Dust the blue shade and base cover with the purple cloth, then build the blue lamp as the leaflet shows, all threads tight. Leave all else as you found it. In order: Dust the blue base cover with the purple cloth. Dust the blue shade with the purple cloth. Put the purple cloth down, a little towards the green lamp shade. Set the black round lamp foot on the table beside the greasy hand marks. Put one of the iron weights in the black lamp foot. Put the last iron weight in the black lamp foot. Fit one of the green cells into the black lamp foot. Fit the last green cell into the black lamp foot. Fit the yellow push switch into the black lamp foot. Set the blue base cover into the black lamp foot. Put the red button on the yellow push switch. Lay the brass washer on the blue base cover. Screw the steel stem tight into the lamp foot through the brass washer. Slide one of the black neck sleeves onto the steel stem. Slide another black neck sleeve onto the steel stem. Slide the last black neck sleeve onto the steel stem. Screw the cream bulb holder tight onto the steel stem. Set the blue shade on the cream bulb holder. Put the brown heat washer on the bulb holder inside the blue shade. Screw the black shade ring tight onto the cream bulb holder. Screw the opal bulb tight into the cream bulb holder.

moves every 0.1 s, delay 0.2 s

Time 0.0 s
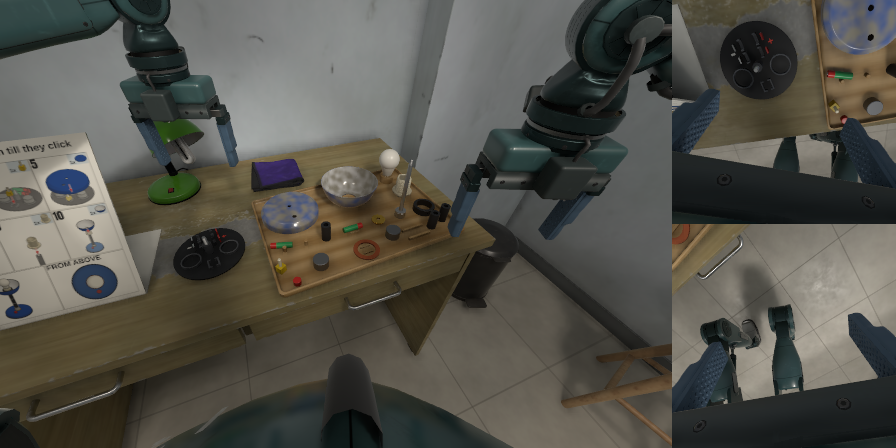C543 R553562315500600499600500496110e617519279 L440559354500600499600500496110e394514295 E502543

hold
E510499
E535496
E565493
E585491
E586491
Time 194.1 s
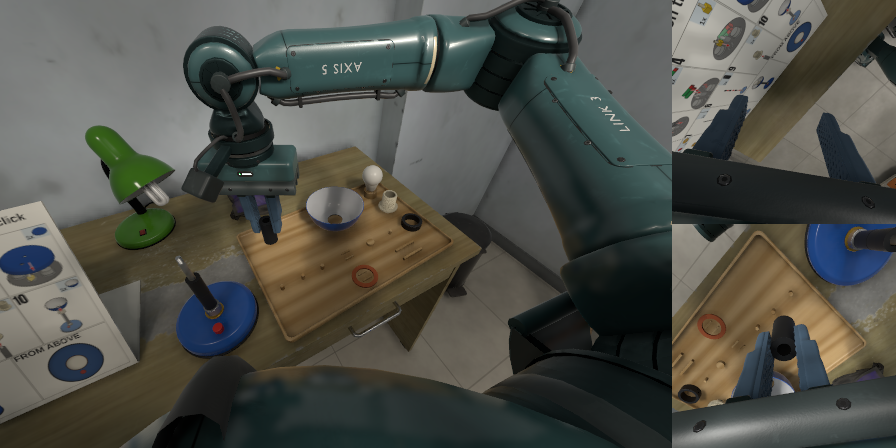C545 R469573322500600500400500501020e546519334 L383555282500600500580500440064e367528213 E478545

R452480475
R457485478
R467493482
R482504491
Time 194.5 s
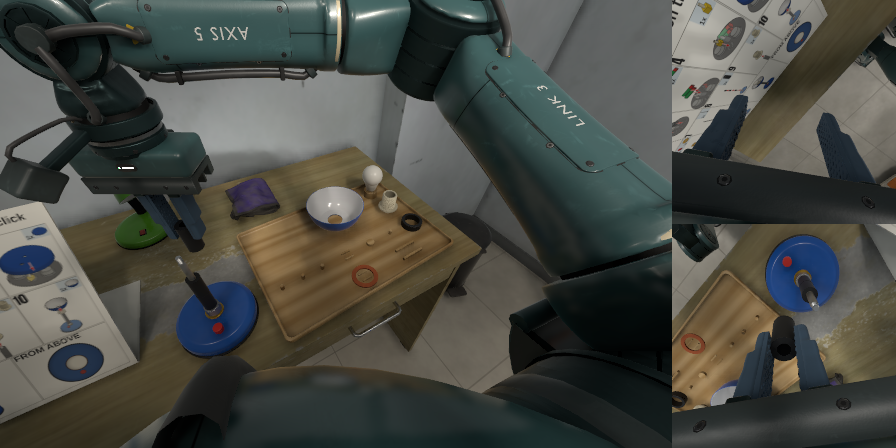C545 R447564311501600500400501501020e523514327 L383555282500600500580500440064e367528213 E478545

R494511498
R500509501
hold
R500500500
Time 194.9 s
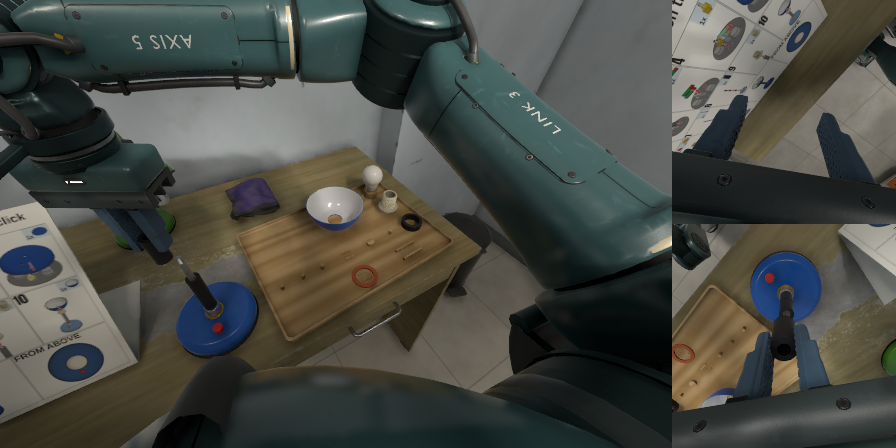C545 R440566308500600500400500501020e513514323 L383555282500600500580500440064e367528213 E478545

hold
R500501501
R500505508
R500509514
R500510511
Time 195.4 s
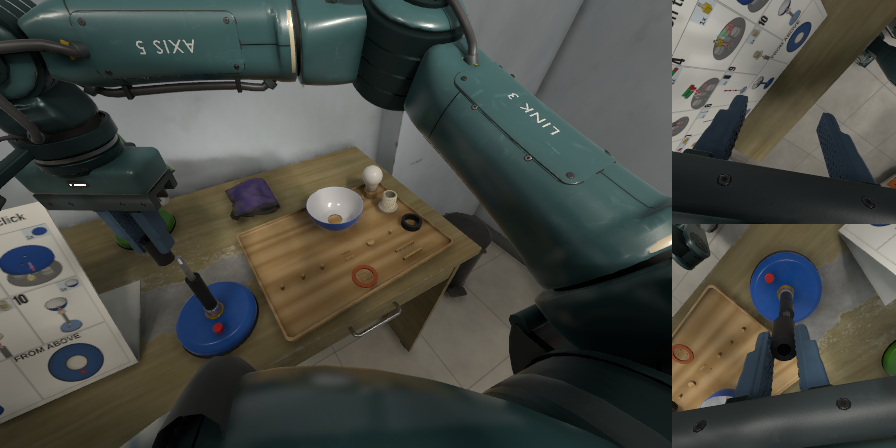C545 R440567308500600500400500501020e514514323 L383555282500600500580500440064e367528213 E478545

R500509505
R500509501
R501510500
R501512500
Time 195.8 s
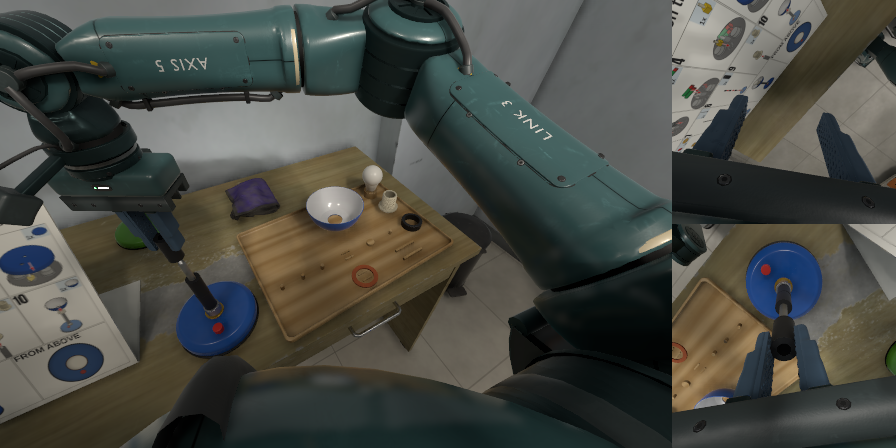C545 R440571312500600500400500501020e514517325 L383555282500600500580500440064e367528213 E478545

R500515500
R499520500
R500524500
R500520500
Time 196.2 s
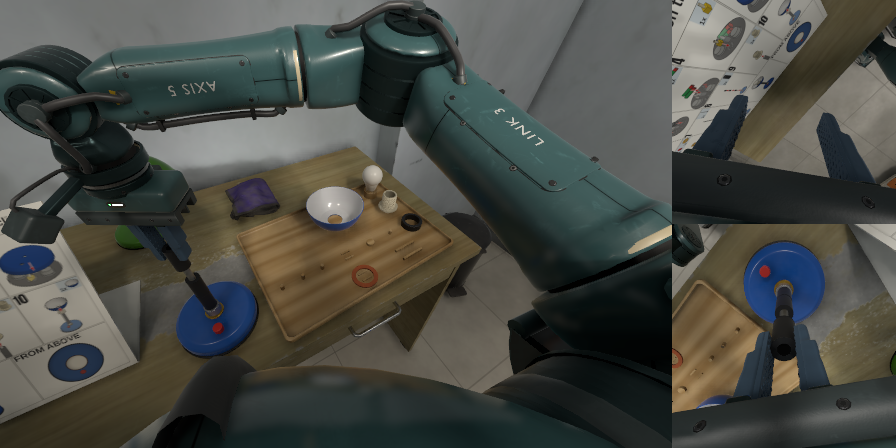C545 R441577312500600500400500501020e514519325 L383555282500600500580500440064e367528213 E478545

R500512501
R500505500
hold
hold
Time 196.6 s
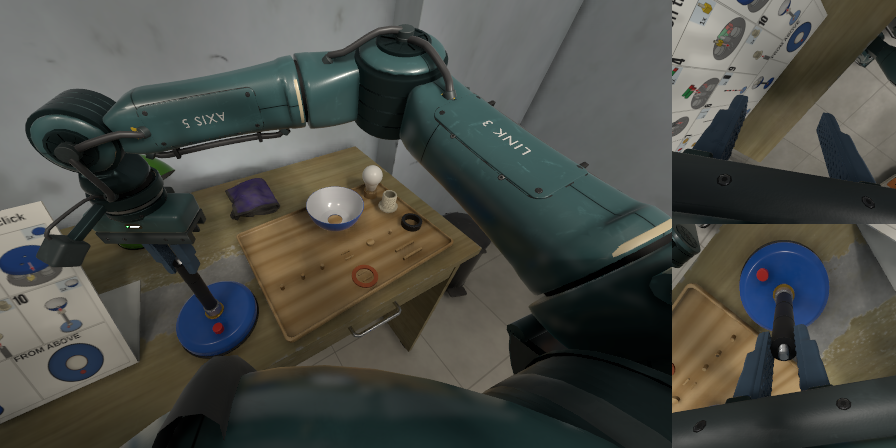C545 R441585312500600500400500501020e514523326 L383555282500600500580500440064e367528213 E478545

hold
R500501500500500500512
hold
hold
hold
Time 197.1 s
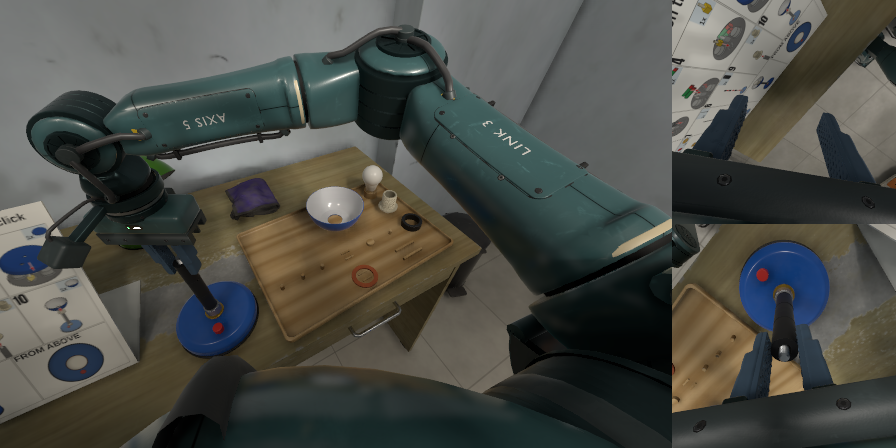C545 R441585312500600500400500501028e514523326 L383555282500600500580500440064e367528213 E478545

R500491500
R500476500
R505464504500496500500
R514461512500488500500
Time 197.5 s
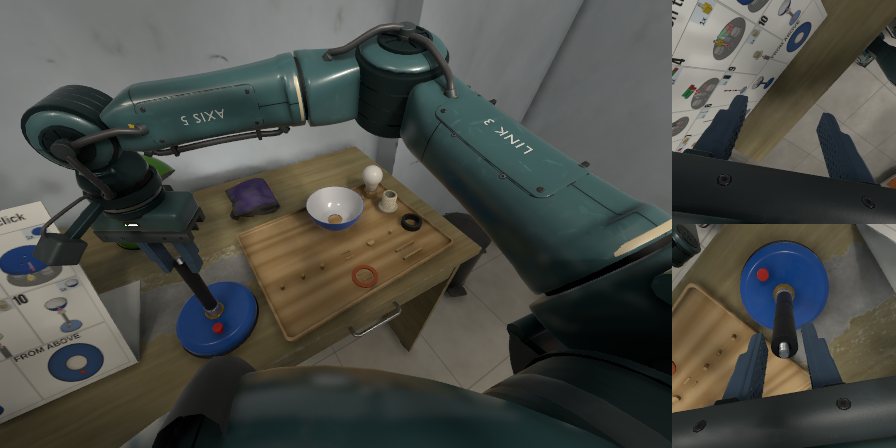C545 R441582312500600500400500501032e514523326 L383555282500600500580500440064e367528213 E478545

R525474521500478500520
R536497530500468500500
R543513537500461499500
R544518538500460499500
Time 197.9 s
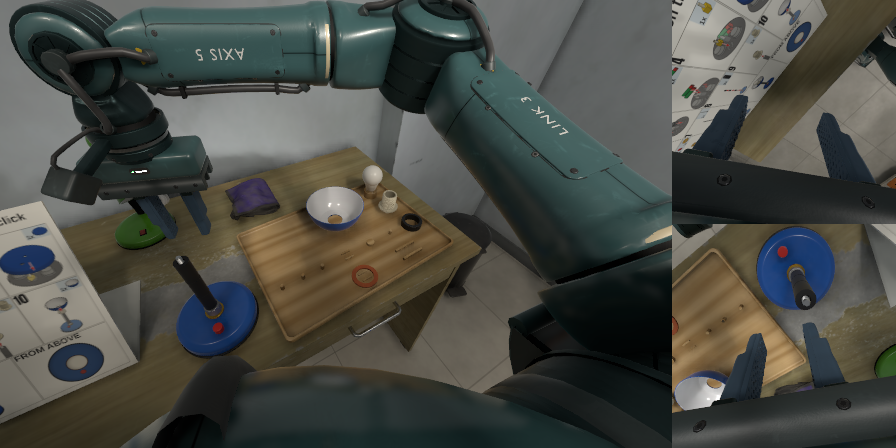C545 R449569319499600500403500476039e521517328 L383555282500600500580500440064e367528214 E478545

R544518538500460499500
R544518537500461500500
R544518537500461500500
R544517537500460499500
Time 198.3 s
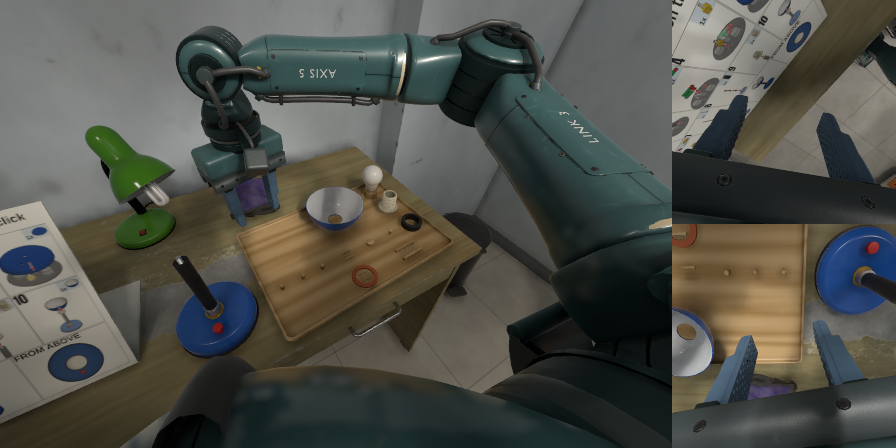C545 R469577336500600500434500425052e541524335 L383555282500600500580500440064e367528213 E478545

R544517537500460499500
R544517538500459500500e535511497
R544517537500460500500e532507495
R545518538501460500500
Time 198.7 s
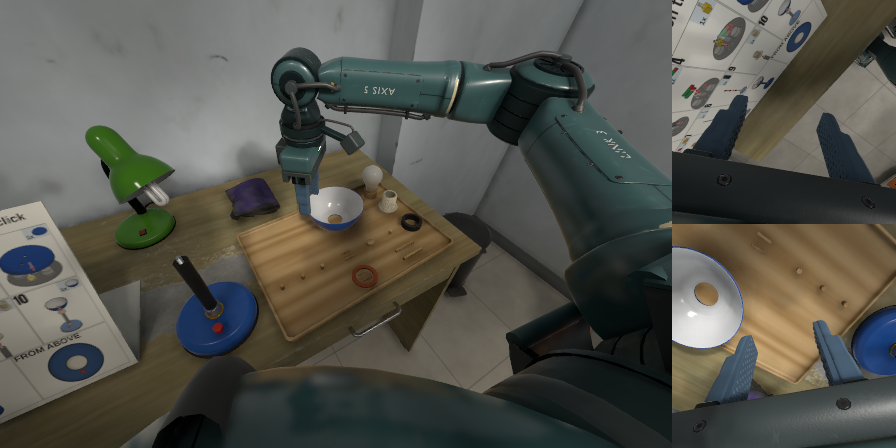C545 R488585352500600499488499401052e560531336 L383555282500600500580500440064e367528213 E478545

R543517537501460500500
R544517538500459499500
R544517538500459499500
R544517537501460500500
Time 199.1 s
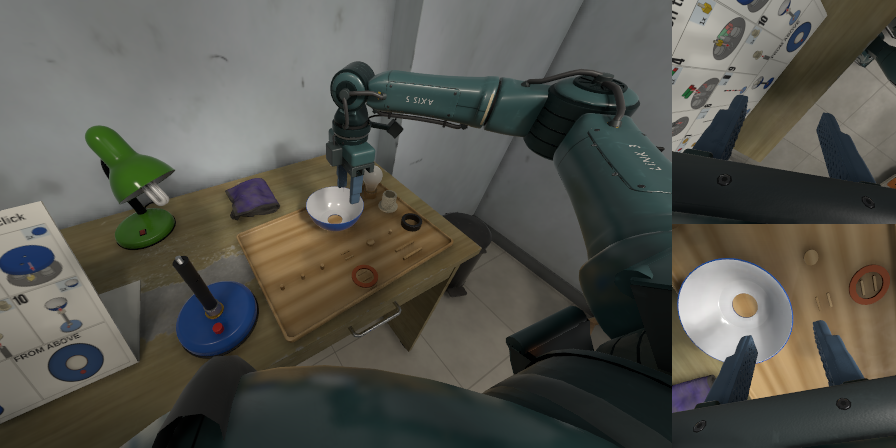C545 R508593369500600500548500412052e573535334 L383555282500600500580500440064e367528213 E478545

R541516534501463500500
R537515532500466500500
R527511524500474500500
R516506514501484500500
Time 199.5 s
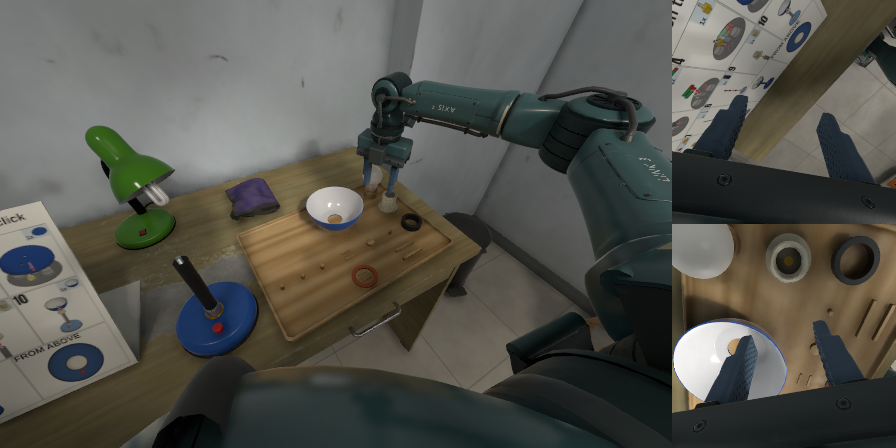C545 R527600385500600499588500453052e579540332 L383555282500600500580500440064e367528213 E478545

R509503508501490500500
R507502506500493500500
R505502505500495499500
R502501502
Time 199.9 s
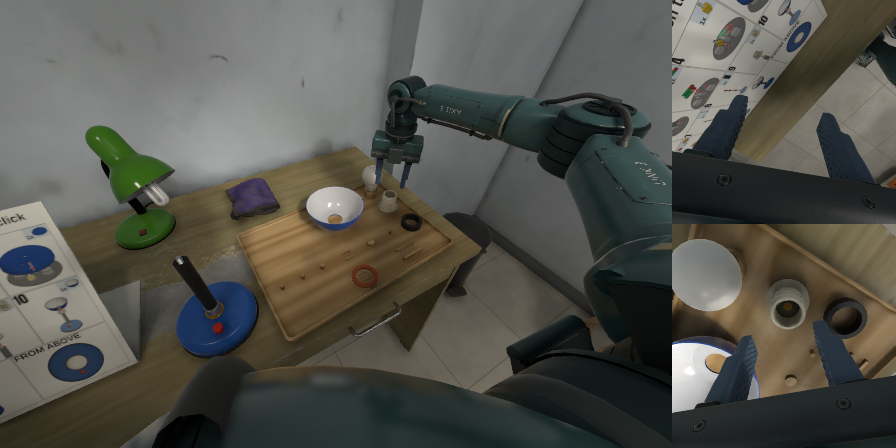C545 R535603391500600500597500475052e580541331 L383555282500600500580500440064e367528213 E478545

hold
hold
R501504500500486500500
R501509500501472501500
R501511501501467501500
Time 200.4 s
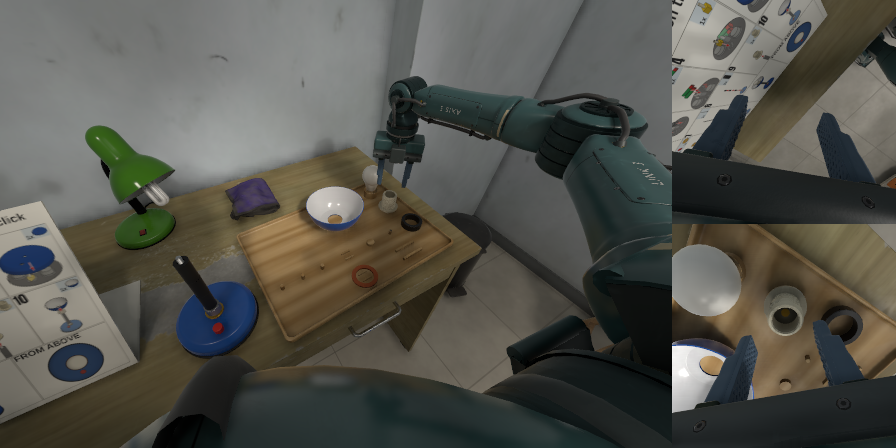C545 R535603392500600500598500478052e579542332 L383555282500600500580500440064e367528213 E478545

R501512500500468500500
R500518500500481500500
R500524500500493500500
R500523500
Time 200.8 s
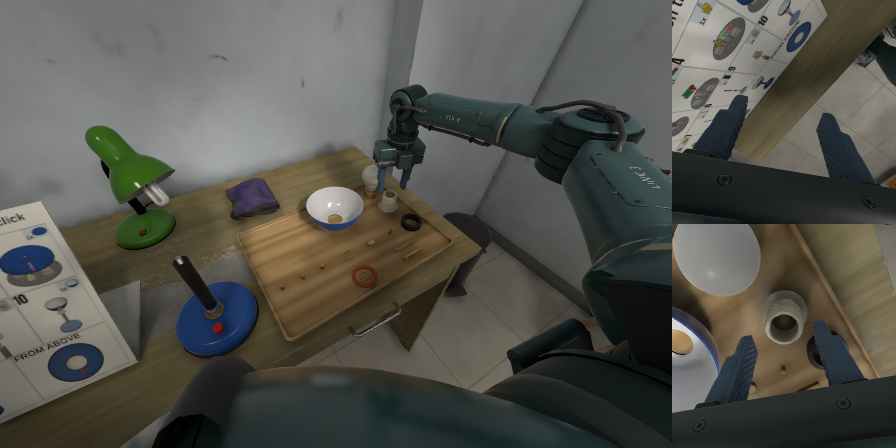C545 R536608392499600500597501524052e580544331 L383555282500600500580500440064e367528213 E478545

R500519500
R500514500e497502501
R499511500
R499506501
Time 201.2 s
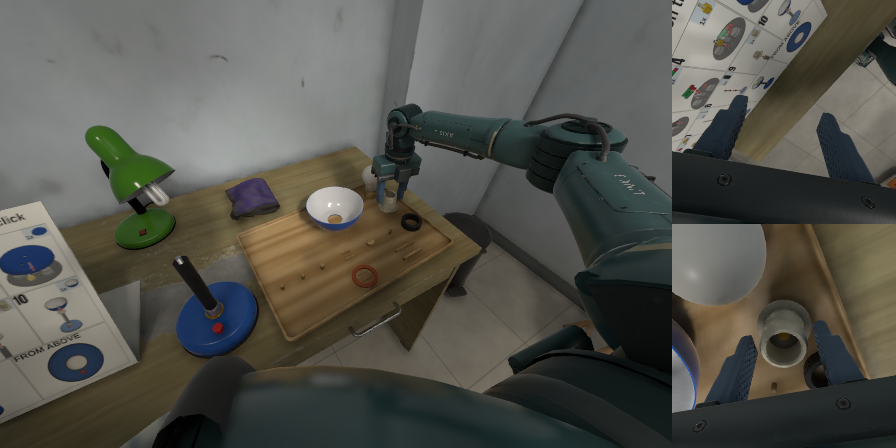C545 R536618392499600500595501530052e578548332 L383555282500600500580500440064e367528213 E478545

R500502500500500500460
R501499500501500500460
R501499500501500500460
R500500500500500500462
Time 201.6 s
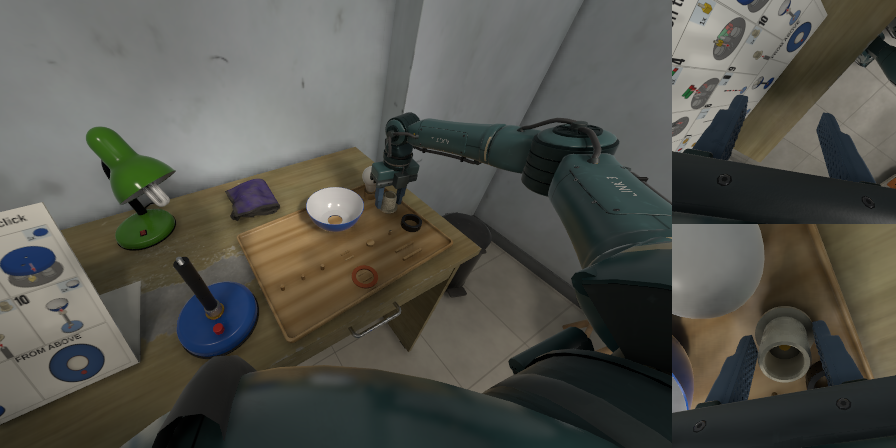C545 R536621392499600500595501530047e577549332 L383556282500600500580500440064e367529213 E478545

hold
hold
hold
R500486500
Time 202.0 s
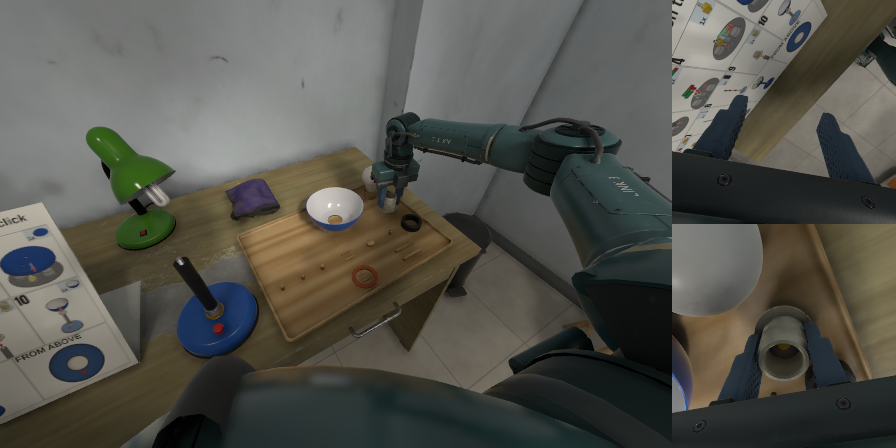C545 R536621392499600500595500530037e578549332 L383556282500600500580500440064e367529213 E478545

R499470499
R494457495500498500500
R487453489500496500500
R473461479500492500500
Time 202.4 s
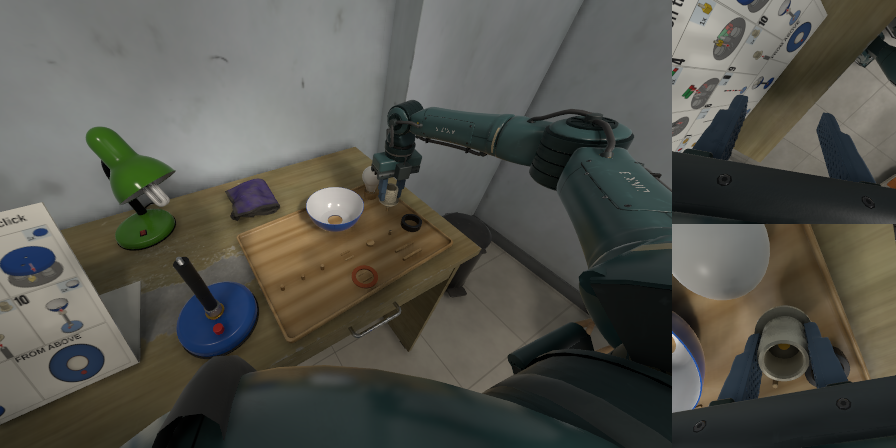C545 R536612392499600500595500530037e579546332 L383556282500600500580500440064e367529213 E478545

R460476469499487499500
R454482465499485499500
R454482465500486500500
R455482465500486500500e481488506
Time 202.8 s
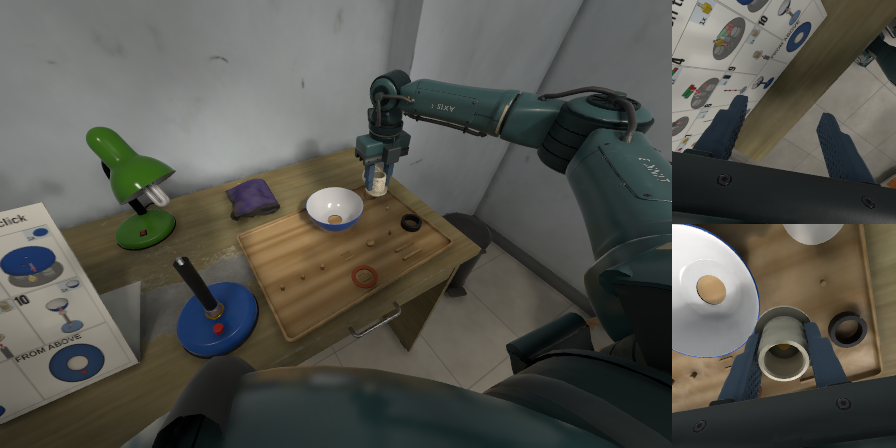C545 R522597381500600500589500545037e579540332 L383556282500600500580500440064e367529213 E478545

R454482464499486500500e476488507
R453482464499486500500
R454482464500486500500
R454482464500485500500
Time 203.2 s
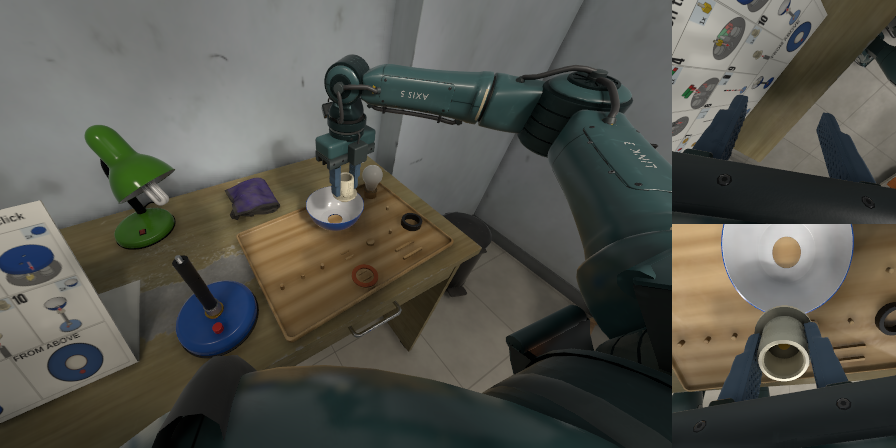C545 R501589365500600500578500563037e571535334 L383555282500600500580500440064e367529213 E478545

R454482465500485500500
R455482465500486500500
R454482464500486500500
R454482465499486501500
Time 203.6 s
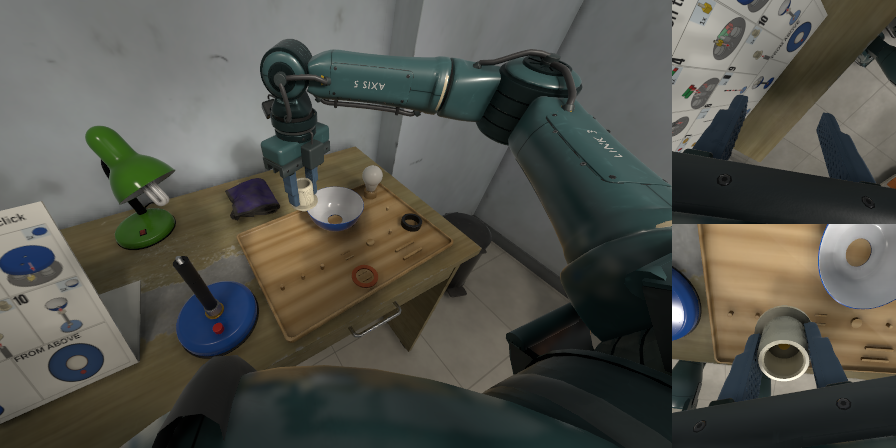C545 R481581349500600500562499579037e556531337 L383556282500600500580500440064e367528213 E478545

R454482465499485500500e455488493
R455482465500486500500e454486489
R454482464500486500500e454487485
R453482464500485500500
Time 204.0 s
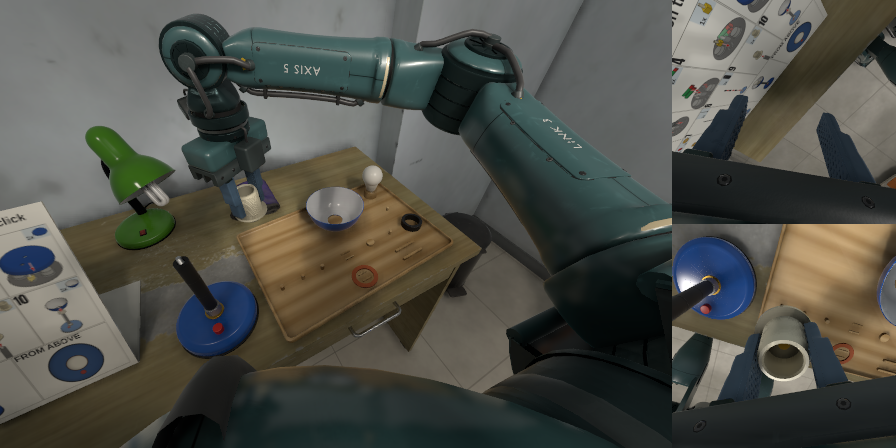C545 R460573334501600500542500591037e537527335 L383556282500600500580500440064e367529213 E478545

R456483466500486501500
R462489470500488501500
R469495476500491500500
R483504488500495500500
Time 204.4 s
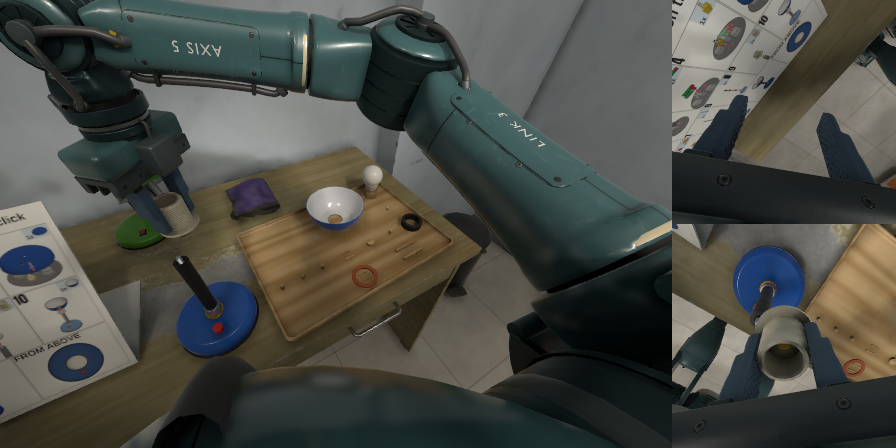C545 R440565318500600500522500598037e516521327 L383555282500600500580500440064e367528213 E478545

R495511497
R500509500
hold
R500500500
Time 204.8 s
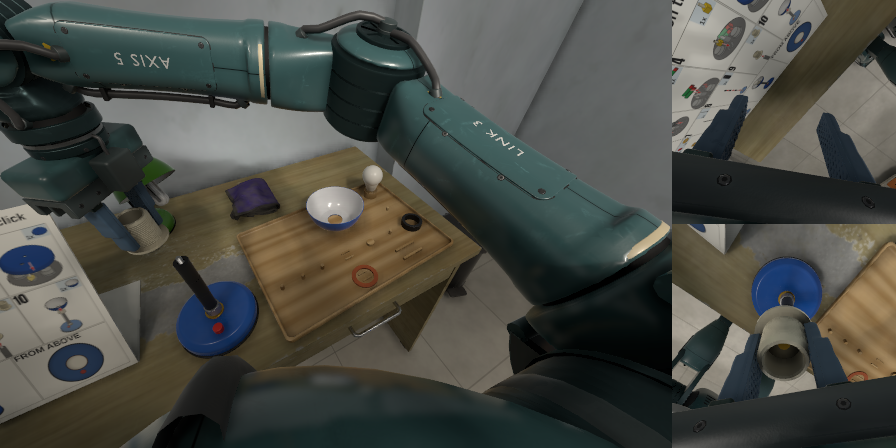C545 R434567313501600500516500599037e507522322 L383555282500600500580500440064e367528213 E478545

hold
hold
hold
R508503499500496500500
R515506498500492500500
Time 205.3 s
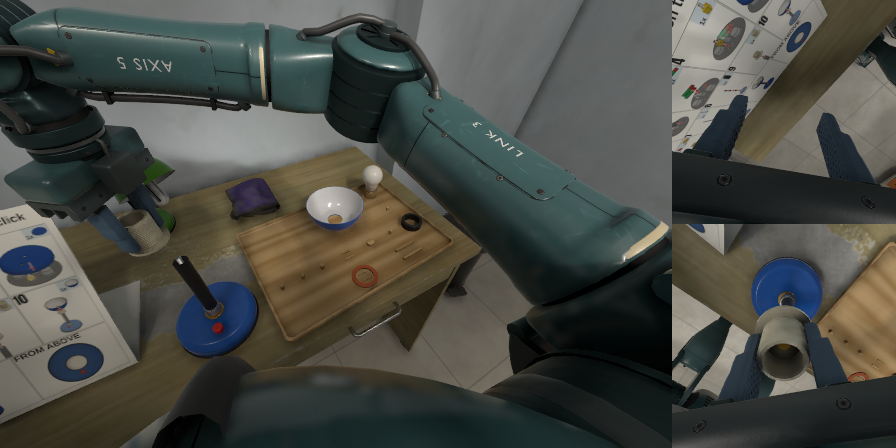C545 R434567313500600500516500599037e507522322 L383555282500600500580500440064e367528213 E478545

R516506498500491501500
R513506498500493500500
R508507499500496500500
R503508500
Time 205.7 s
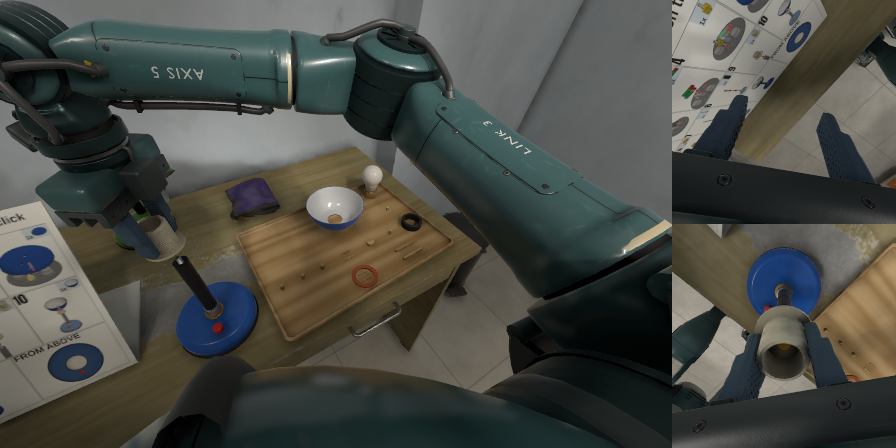C545 R439570312499600500505500600037e512523325 L383555282500600500580500440064e367528213 E478545

R500508500
R500507500
R500504500
hold
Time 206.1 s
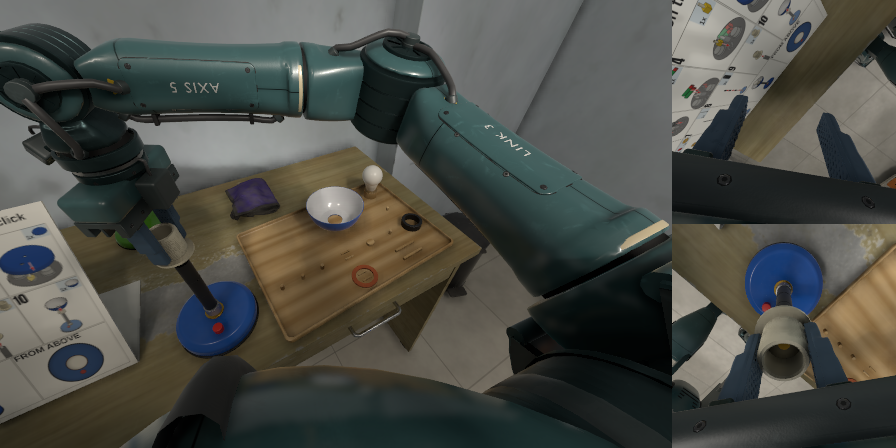C545 R441573312499600500503500600037e514525327 L383555282500600500580500440064e367528213 E478545

R500502501501500499500
hold
R500502501501504499500
R500502501501524499500
R500502501502547499500
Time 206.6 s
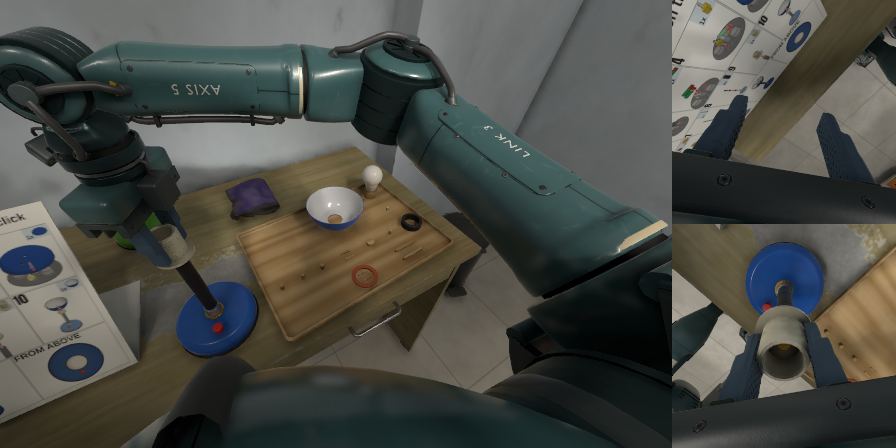C545 R441573312499600499503501600037e514526327 L383555282500600500580500440064e367528214 E478545

R500502501502557499500
R500502501501559499500
R500501501501559499500
R499501501501559499500
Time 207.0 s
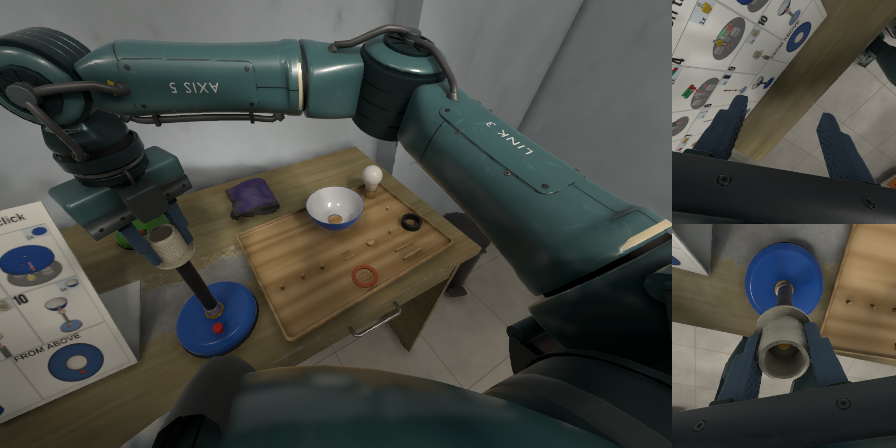C545 R440573312499600500566500575037e514524327 L383555282500600500580500440064e367528214 E478545

R499502501501558500500e499490497
R499502501501559500500
R499502501501559500500
R499502501501558500500
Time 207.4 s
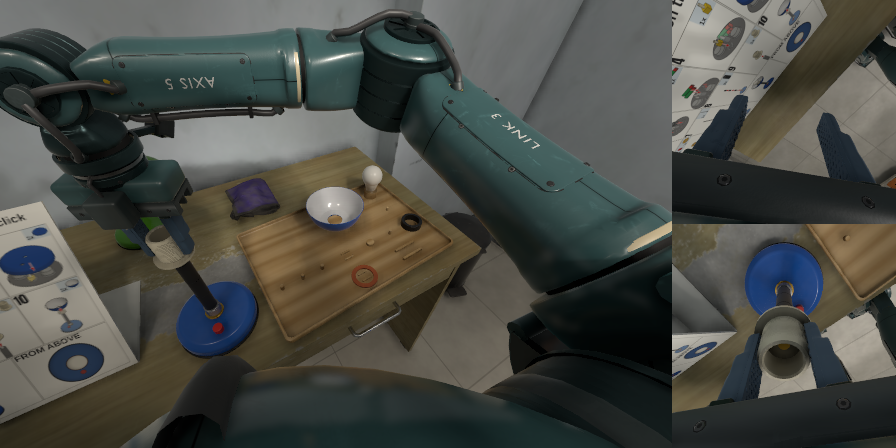C545 R440574312500600500600500496037e514521326 L383555282499600500580501440064e367529214 E478545

R499502501501558501500
R499502501501559501500
R499502501501559501500
R499502502501559501500e500488495
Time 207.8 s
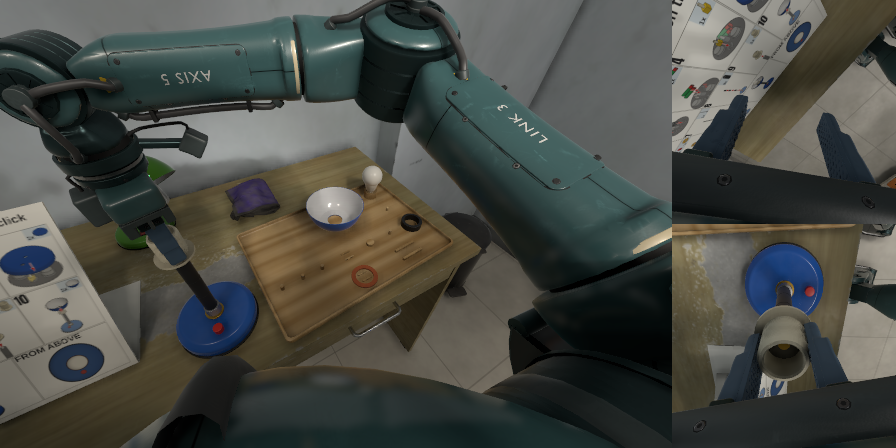C545 R441574312501600500560500420037e514518325 L383556282500600500580501440064e367529213 E478545

R499502502501559501500
R499502502502558501500
R499502502502558501500
R499502502502558501500
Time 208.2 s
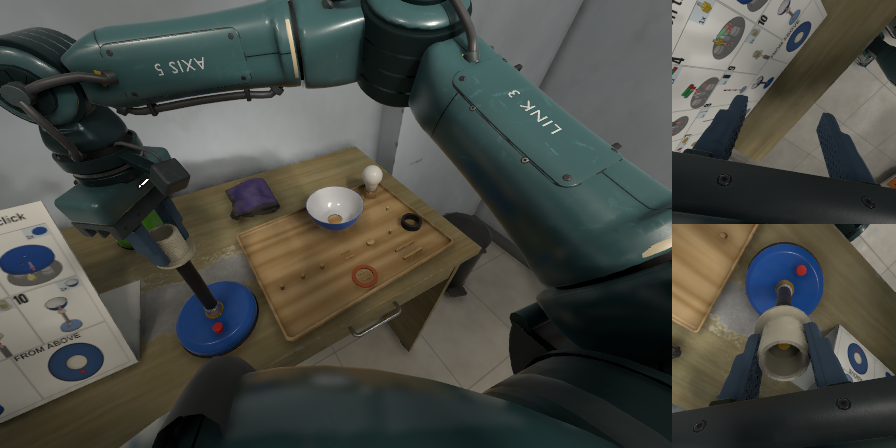C545 R441573312501600499475500403037e514513323 L383555282500600500580500440064e367528214 E478545

R499502502502559501500
R499502502502558501500
R500502502502559500500
R500502502502559500500e498483489
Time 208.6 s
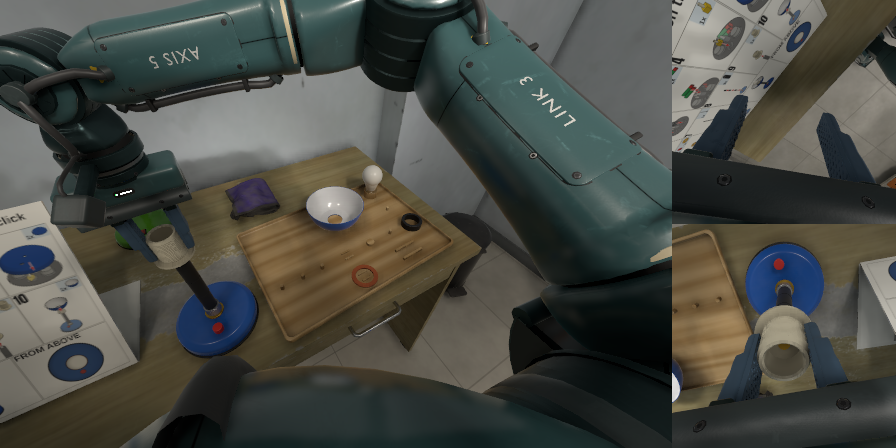C545 R441573312501600499409500458037e514509321 L383555282500600500580501440064e367528214 E478545

R500502502502558500500
R500502502502558500500
R500502502502559500500
R500502502502554500510
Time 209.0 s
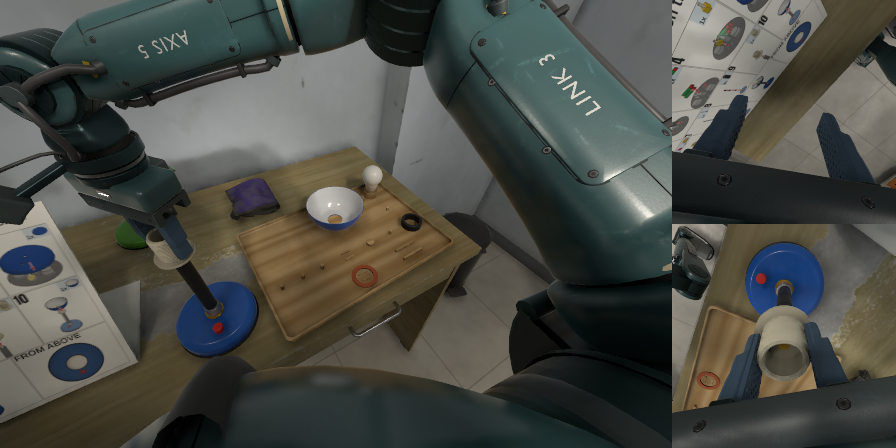C545 R441573312500600499410501544037e514503318 L383555282500600500580501440064e367528214 E478545

R500502502502533500500
R500502502502512499500
hold
hold
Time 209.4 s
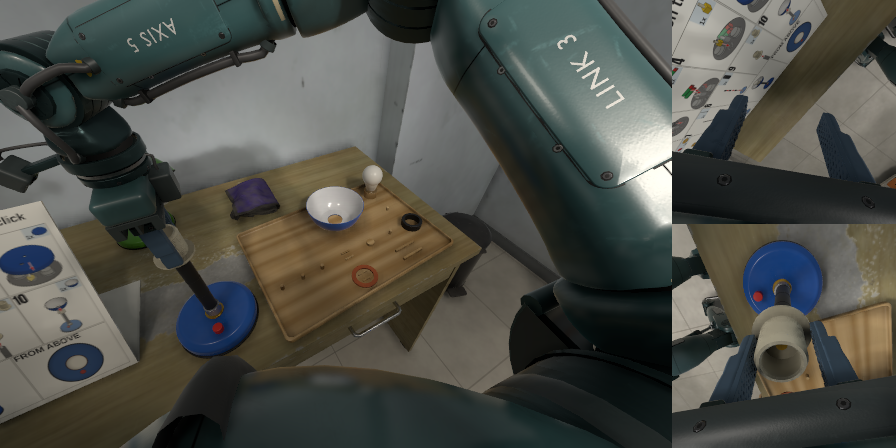C545 R441574313500600500454500589047e513498314 L383555282500600500580500440064e367528213 E478545

hold
hold
R500500499500476501500
R500500499499451501500
R500500500499443500500
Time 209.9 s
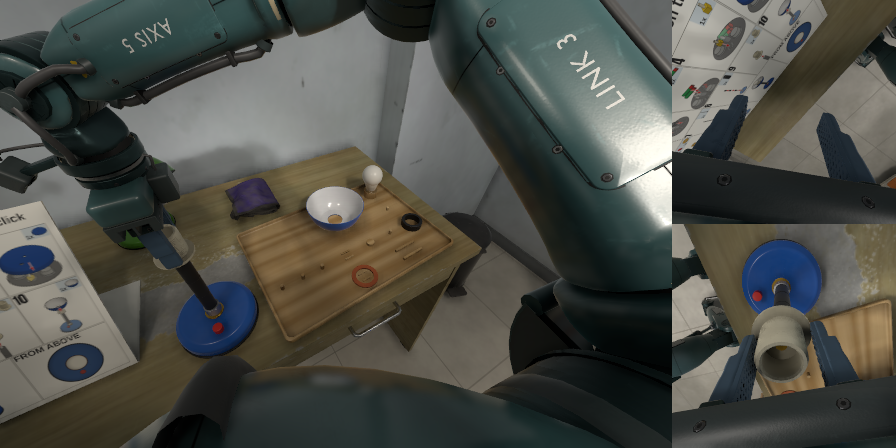C545 R441574313501600501454500589047e512498313 L383555282500600500580500440064e367528213 E478545

R500500500500443499500
R500500499501444500500
R500500500500444500500
R500500500500443499500
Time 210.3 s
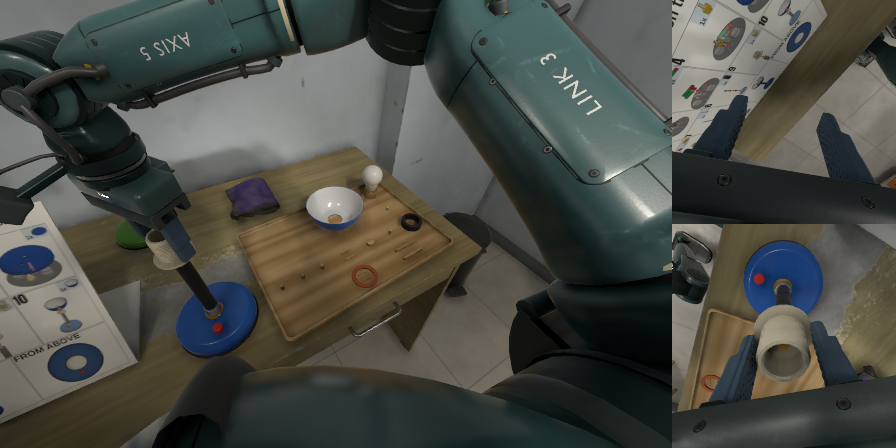C545 R441574312500600500404500529047e514504318 L383555282500600500580500440064e367528213 E478545

R500500500501443499500
R500500500500443500500
R500500500500442500500
R500500500500443500500
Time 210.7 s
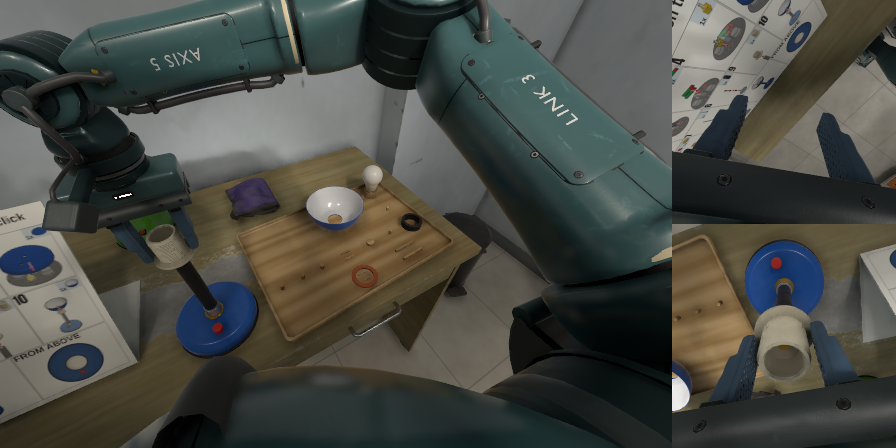C545 R441574312500600500416500446047e515509321 L383555282500600500580500440064e367528213 E478545

R500500499500443500500e500507503
R500500499500443499500
R500500500501443499500
R500501500500443500500
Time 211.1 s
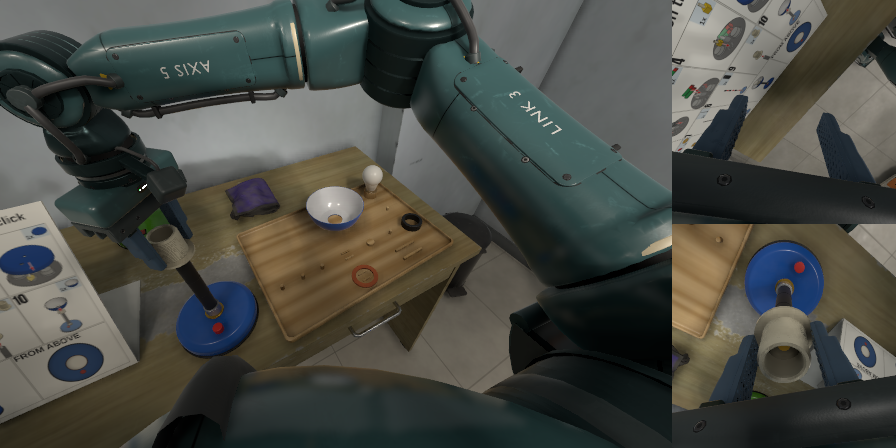C545 R441574312499600500488500401047e515514324 L383555282500600500580500440064e367528213 E478545

R500500500500444500500
R500500500500443500500
R500500500500443499500
R500500500501443499500
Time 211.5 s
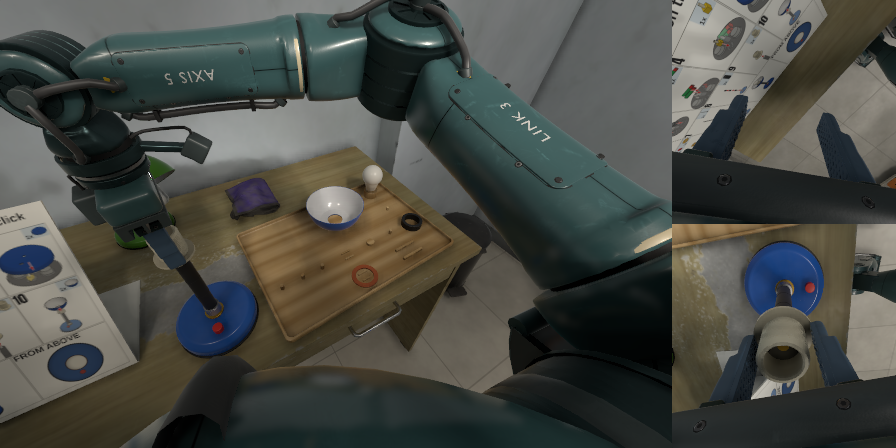C545 R441574312500600500568500427047e515518325 L383555282500600500580500440064e367528213 E478545

R500500500501443500500
R501500500500443500500e500505502
R500500500500443499500
R500500499500443499500
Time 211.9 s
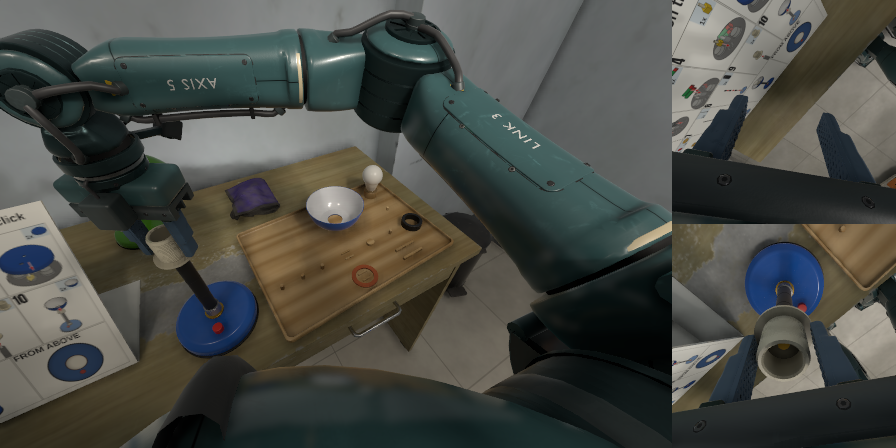C545 R441574312499600501600501505047e514522326 L383555282500600500580500440064e367528214 E478545

R500501499500443499500
R500500501500444500500
R499500500500447500500
R500500500501468500500
